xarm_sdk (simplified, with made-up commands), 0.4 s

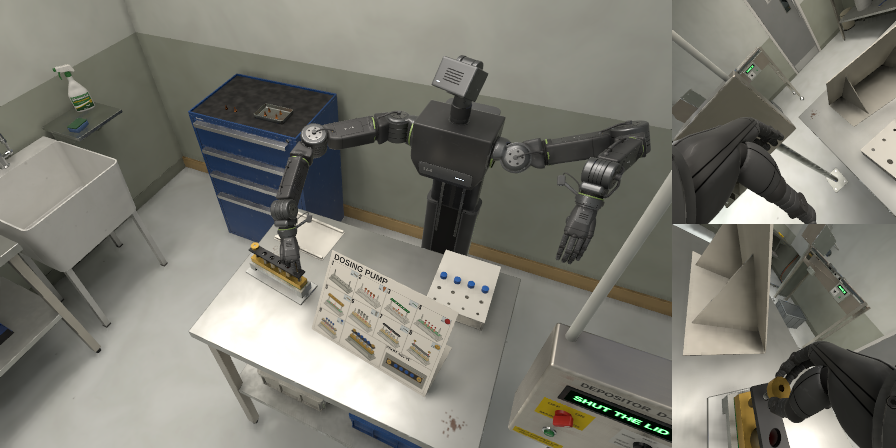R 629 -317 1051, 0 0 -100, 80 61 0, 22, tips 12 23 104, 20 57 105, 5 58 105, -9 35 47, -18 35 43. L 392 412 1303, 0 0 -100, -100 0 0, 81, tips 13 10 103, 18 -89 104, 3 -90 105, -11 -90 102, -24 -88 86. Base. Camera 1322 306 2197, -58 -38 -72, -50 87 -5
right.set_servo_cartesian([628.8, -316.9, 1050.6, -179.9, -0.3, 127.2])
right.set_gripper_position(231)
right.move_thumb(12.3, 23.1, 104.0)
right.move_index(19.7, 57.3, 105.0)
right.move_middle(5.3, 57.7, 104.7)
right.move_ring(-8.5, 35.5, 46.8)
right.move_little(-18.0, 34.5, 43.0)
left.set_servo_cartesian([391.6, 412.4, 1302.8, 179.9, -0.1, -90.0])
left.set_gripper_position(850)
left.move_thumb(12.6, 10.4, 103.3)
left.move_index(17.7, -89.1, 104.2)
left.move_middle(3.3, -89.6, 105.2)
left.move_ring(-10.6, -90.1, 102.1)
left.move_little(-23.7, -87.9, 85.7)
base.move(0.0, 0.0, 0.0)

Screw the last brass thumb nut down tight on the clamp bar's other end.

right.set_servo_cartesian([625.0, -316.6, 1048.2, -179.3, -1.1, 127.2])
right.set_gripper_position(75)
right.move_thumb(13.5, 38.2, 99.7)
right.move_index(18.6, 50.1, 103.1)
right.move_middle(5.1, 50.3, 102.2)
right.move_ring(-8.8, 34.8, 47.2)
right.move_little(-17.4, 33.8, 43.7)
left.set_servo_cartesian([391.7, 412.4, 1302.8, 179.9, 0.0, -90.0])
